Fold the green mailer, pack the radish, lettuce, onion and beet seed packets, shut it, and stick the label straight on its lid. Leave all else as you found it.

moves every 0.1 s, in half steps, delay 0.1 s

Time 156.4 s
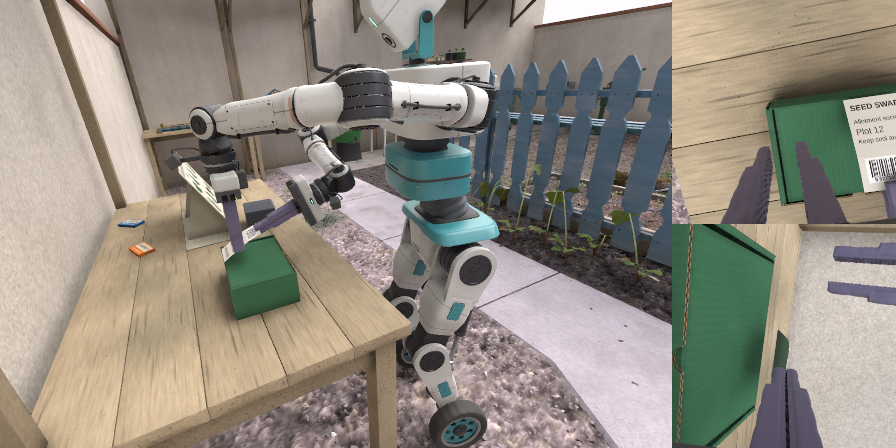C524 R440592450414536464467407487000e475551543 L438585417500600500461500592025e508511392

R517536507507500483500 L486522537
R515538506509500480500 L470540567
R511538506507500481500 L464550583
R507534505506500485500 L464552583
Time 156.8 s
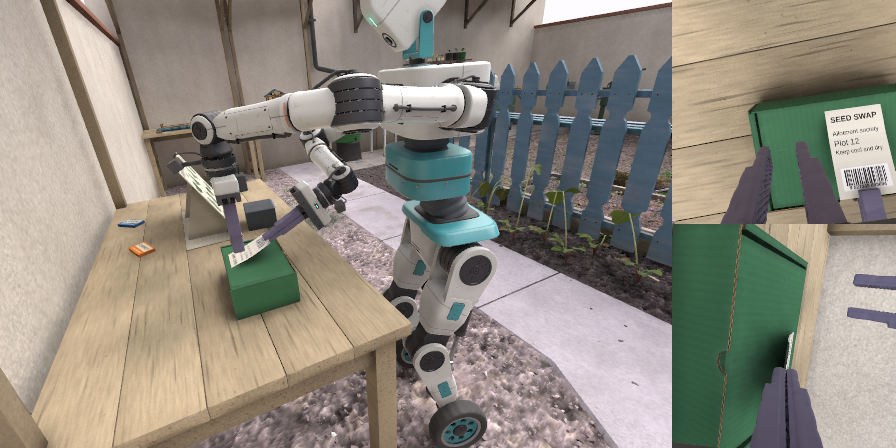C524 R444600451419548466456412482000e476553544 L433591427500600500461500592025e501516401

R502520502505500491500 L466556578
L469560570
L481558548
R502498500500500500510 L491548522
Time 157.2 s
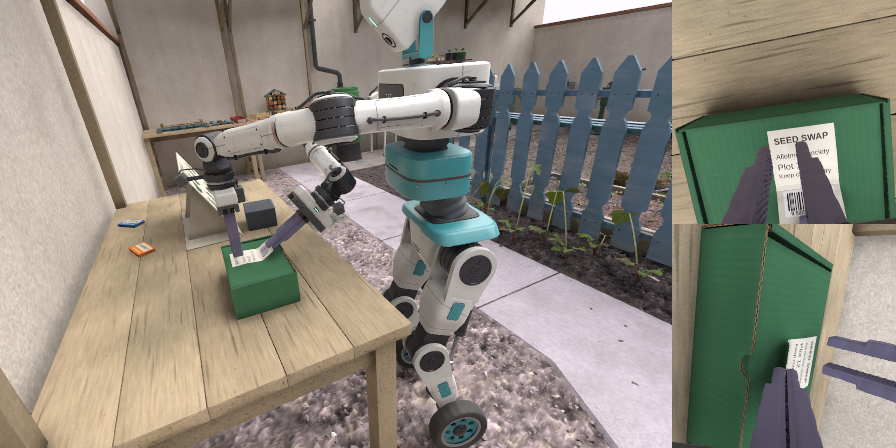C524 R445604452422553468451416480000e476553544 L427602442501600500461500592025e495522414

L497526507
L496512503
L498512500
L498512500
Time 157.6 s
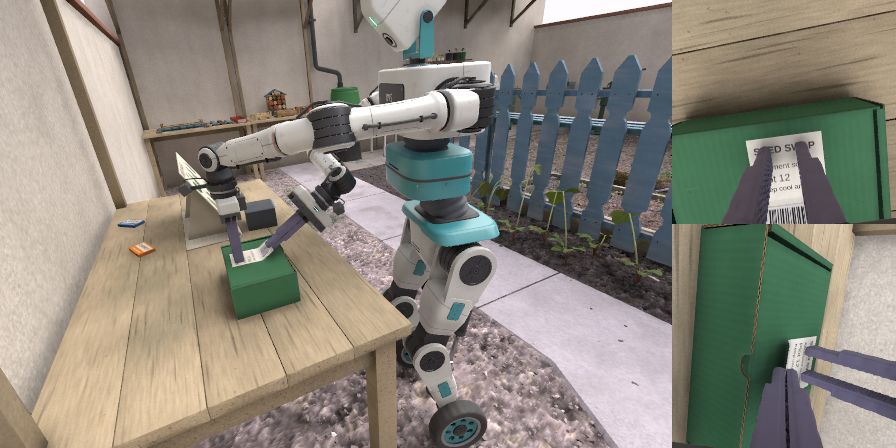C524 R445604452422554468451416480000e476553544 L426607444500600500461500592024e494525417

hold
R502500500
hold
hold
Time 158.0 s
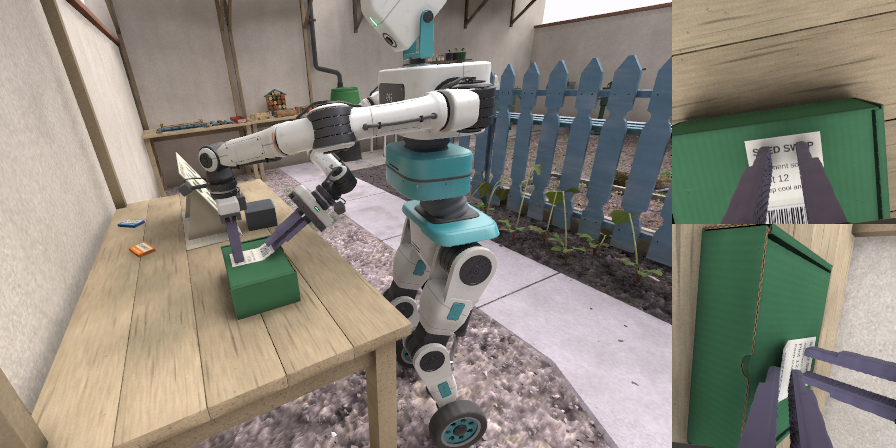C524 R445604452422553468451415480010e476553544 L426607445500600500461500592026e494525417

hold
hold
R496502499
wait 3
R515500508e498496500
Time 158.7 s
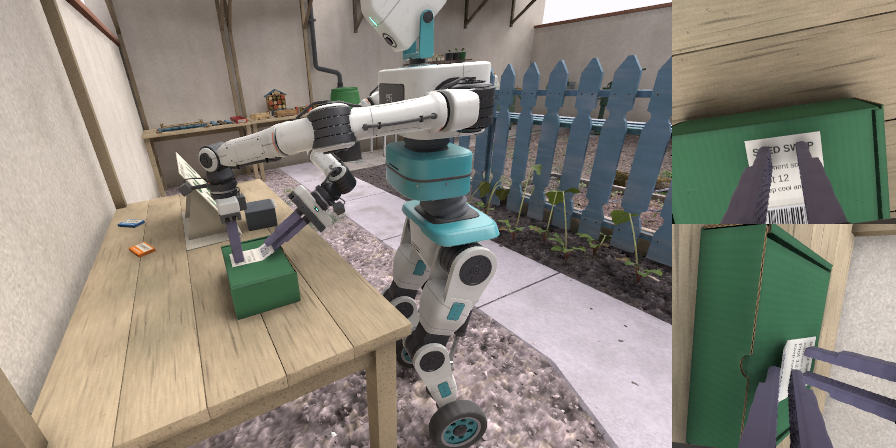C524 R445604452422553468451415480010e476553544 L426607445500600500461500592026e494525417

R531496515
R531490530
R523484543500500500508 L502508502
R502474564 L522496509
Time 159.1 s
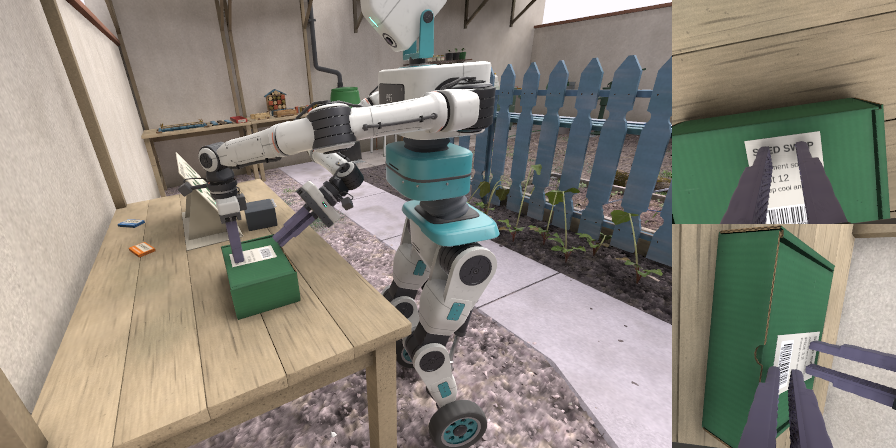C524 R451601458422553467451415480010e475553548 L426607445499600500461500592026e494525417

R483464584500502500514 L541484516
R476460593e485462596 L541496516
R476460593500500500513e493456594 L532516513
R474462593 L524506510
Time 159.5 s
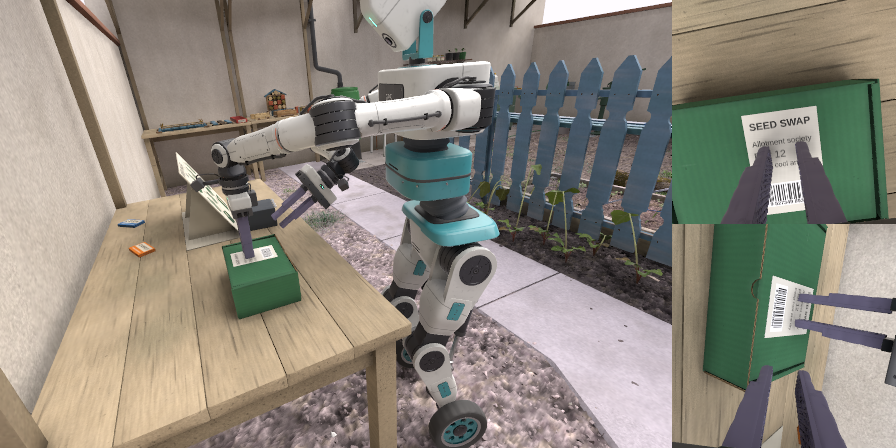C524 R448594475422553467451415480031e472548563 L433607448500600500461500592025e496523411

R477462585 L524480508
R488476553 L539484514
L550500518e511482478
L534520513
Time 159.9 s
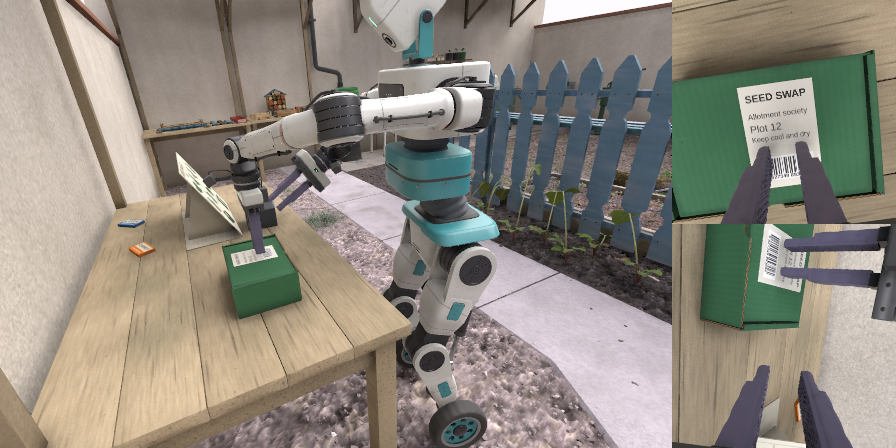C524 R444587490422553467451415480030e474540582 L440605451499600500461500592025e498521407

R498502498 L513526506
L504520501
hold
hold
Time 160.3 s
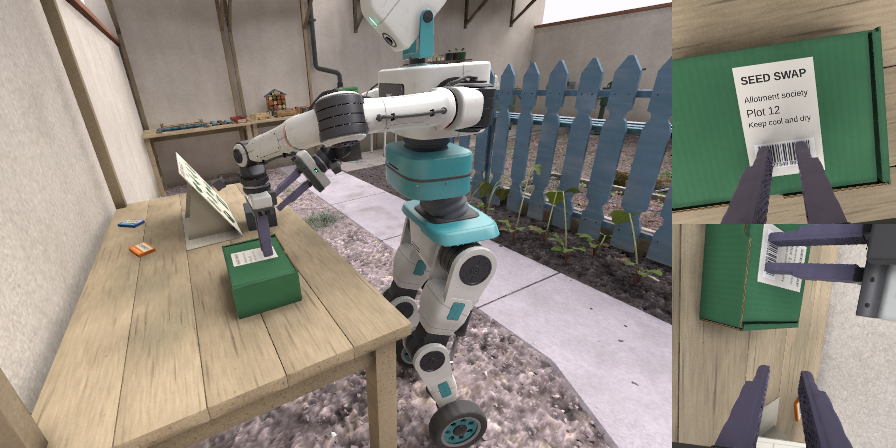C524 R444587489422553467451415480030e474540582 L443608452499600500461500592025e499520405

L507474495
L514440484
L522430462
L535446442
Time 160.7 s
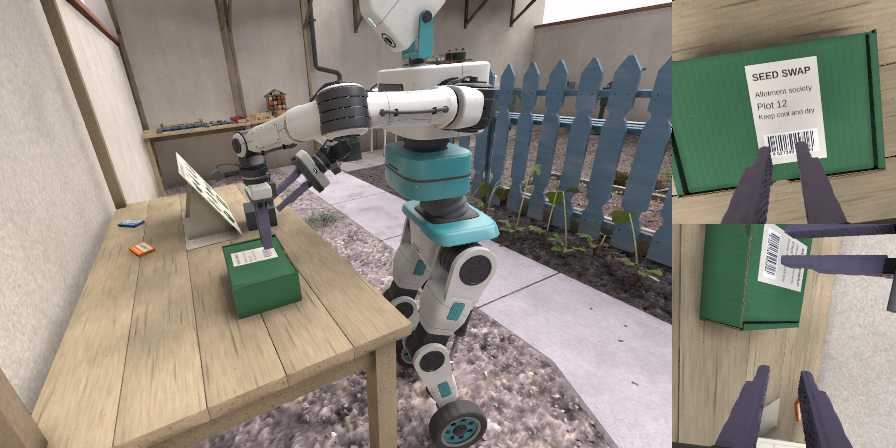C524 R444588489422553468451415480030e474541582 L445600449499600500461500592025e501517403

R500500500 L540456433
L542458431
L542458431
L542458431
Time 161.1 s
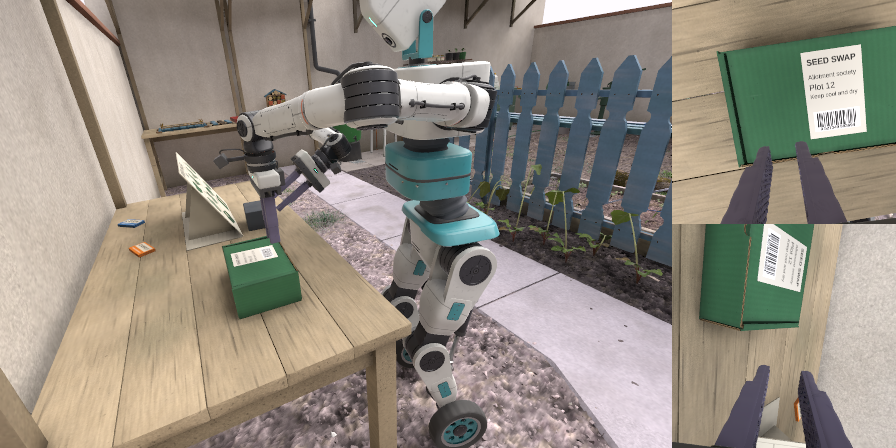C524 R444588489422553467451415480030e474541582 L455588432499600500461499592025e514510386

L542458431
L538462435e555482461
L524476462
L508492489
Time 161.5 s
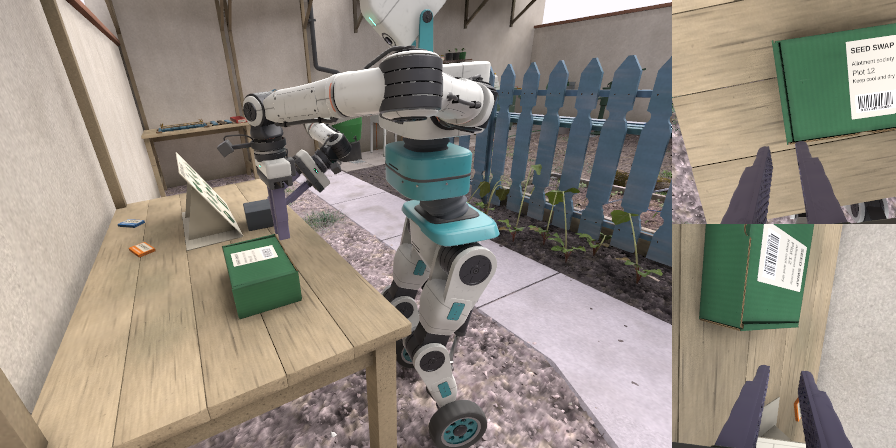C524 R444587489422553467451415480030e474540582 L463581420499600501461499592025e526507377

hold
hold
hold
hold
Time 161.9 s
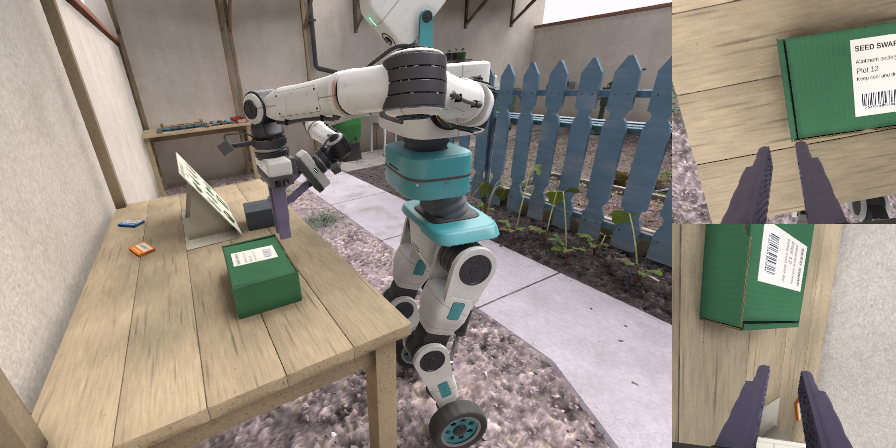C524 R444588489422553468451415480030e474540582 L463580420500600500461500592025e525507378

hold
hold
hold
hold
